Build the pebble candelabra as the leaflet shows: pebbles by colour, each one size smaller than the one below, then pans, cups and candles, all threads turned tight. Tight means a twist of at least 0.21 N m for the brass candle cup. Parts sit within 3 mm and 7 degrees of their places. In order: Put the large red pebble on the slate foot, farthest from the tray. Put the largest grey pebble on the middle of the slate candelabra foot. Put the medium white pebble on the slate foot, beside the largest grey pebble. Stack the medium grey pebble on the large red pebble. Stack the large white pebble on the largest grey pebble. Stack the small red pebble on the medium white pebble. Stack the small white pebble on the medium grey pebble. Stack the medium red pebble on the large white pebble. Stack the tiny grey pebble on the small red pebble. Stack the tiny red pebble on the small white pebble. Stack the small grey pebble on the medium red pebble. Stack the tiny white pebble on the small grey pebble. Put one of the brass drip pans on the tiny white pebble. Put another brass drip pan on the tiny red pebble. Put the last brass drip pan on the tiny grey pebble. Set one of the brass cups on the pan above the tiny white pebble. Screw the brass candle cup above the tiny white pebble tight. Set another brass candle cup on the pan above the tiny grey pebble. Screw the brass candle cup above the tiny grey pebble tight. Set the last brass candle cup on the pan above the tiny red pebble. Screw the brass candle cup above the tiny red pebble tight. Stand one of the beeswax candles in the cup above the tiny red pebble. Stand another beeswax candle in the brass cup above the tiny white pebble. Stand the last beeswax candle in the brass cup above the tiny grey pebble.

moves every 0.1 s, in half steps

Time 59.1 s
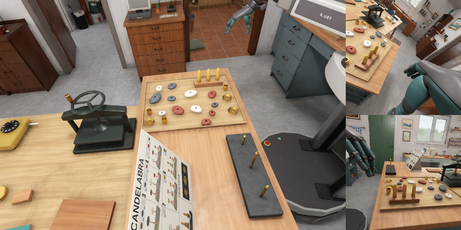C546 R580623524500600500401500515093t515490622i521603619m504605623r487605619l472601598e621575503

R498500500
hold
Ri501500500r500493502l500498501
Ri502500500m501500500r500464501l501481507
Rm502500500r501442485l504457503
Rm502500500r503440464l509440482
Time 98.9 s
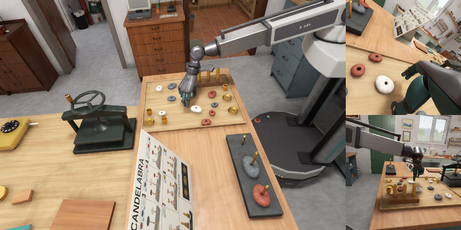C546 R504666432500600500448500415068t515506622i524589623m507589623r491532578l482532570e539611461

hold
R521512485t500503500i500498500m500497500
R539526472i499500500m500499500
R537540474t501511499i500496500m500494499r500499497l501500499
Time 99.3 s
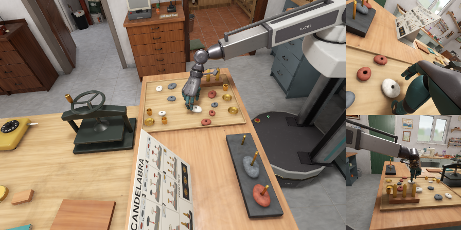C546 R509670428500600500448500415065t515509622i523589623m507588623r491532578l482532570e543614458

R521546487t500501500i500498500m500498500r500499500l500500501
R508538494t500505499i500495500m500496499r500499499l501500500
R502524500t500496500i501500500m500501500r500500501l500501501
R500510502t500497500i500501500
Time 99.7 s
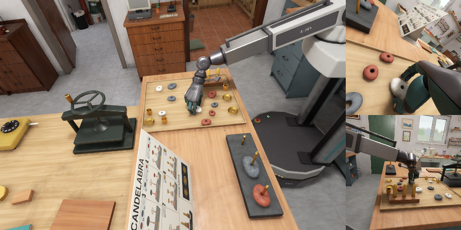C546 R511677427500600500448500415058t515512622i524585623m507585623r491531578l482532570e545620456

hold
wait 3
Rt500503500i500496500m500496500
Rt500507500i500493500m500493500
Rt500510500i500490500m500490500
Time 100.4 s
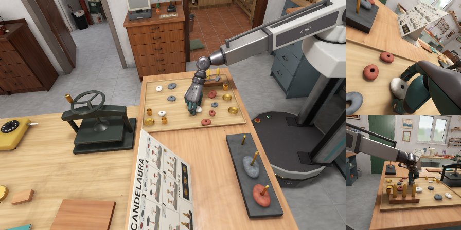C546 R511677427500600500448500415055t515512622i523583623m507582623r491531579l482533570e545620456

Rt500509500i500489500m500490500
Rt500507500i500495500m500495500
Rt500493500m500501500
Rt500503499i500496500m499495499r500500498l501499499
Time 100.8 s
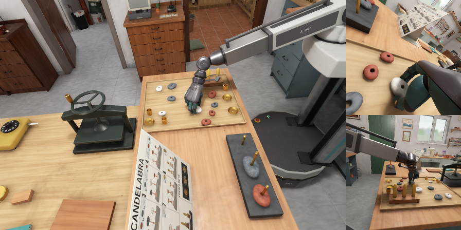C546 R511677427500600500448500415043t515518623i523575623m507576623r491531579l482533570e545620456

Rt501515496i499491499m499490497r500499496l501499497
R500500502t502524494i499487498m499486496r500499496l502499496
Rm500488496r500499496l502499496
R500488500t502525493i499484497m500485496r500499496l502499496
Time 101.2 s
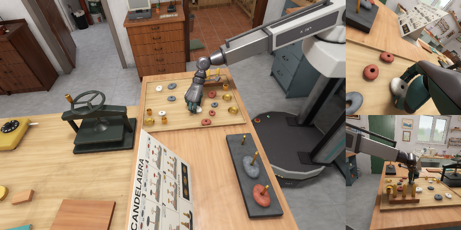C546 R511677427500600500448500415040t515518622i523573623m506573622r492530575l483531566e545620456

R502466500500502500500r500499496l501499496
R513448485500508500500r500499496l501499496
R530442457500520500500r500499496l501500496
R545444436500530500500r500499496
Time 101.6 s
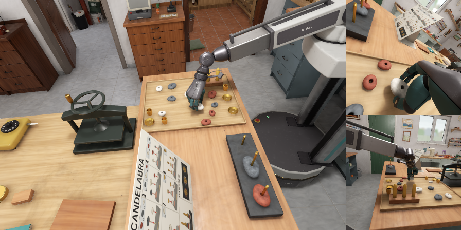C546 R514668422500600500442500419040t515517622i524572623m506572623r492529570l484530561e550612452

R553446426500532500500r500499496l500500498
R554450424498534500500r500499496l500500498
R554454424498534500500
R556458422500536500500
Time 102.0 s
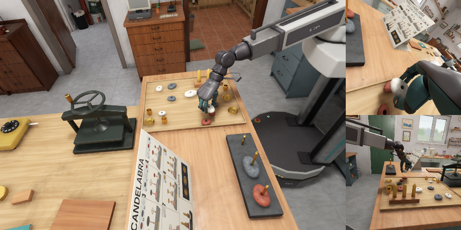C546 R525658406500600500423500436040t515517622i524572623m506572623r492528567l484530557e567603435

R556462420500536500500r500500497l500501500
R556470420498536500500
R556478420498536500500
R558486419498538500500
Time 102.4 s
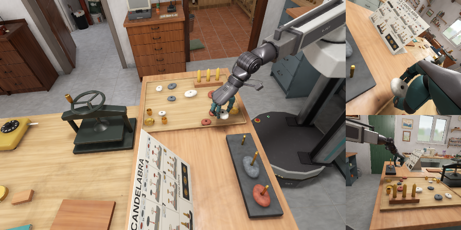C546 R537651389500600500409500458040t515517622i524572623m506572623r492528565l483531557e582598417

R556492416500538500500
R554496420500536500500
R551498426498534500500
R545500438498530498500
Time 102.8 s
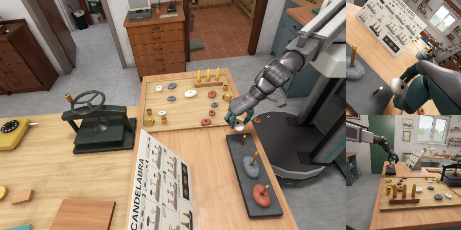C546 R549650372499600500401499484040t515517622i524572623m506572623r492528565l483531557e595597397

R532500455500522498500
R517502473500512498500
R506506490
R500506498
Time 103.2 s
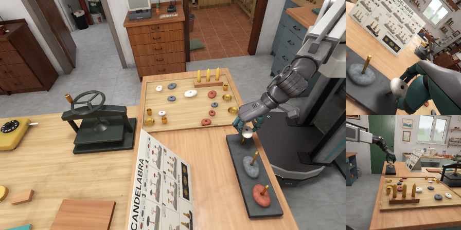C546 R554651365500600500400500495040t515517622i524572623m506572623r492528565l483531557e598598388

R498504502500500500500
hold
hold
R500498502
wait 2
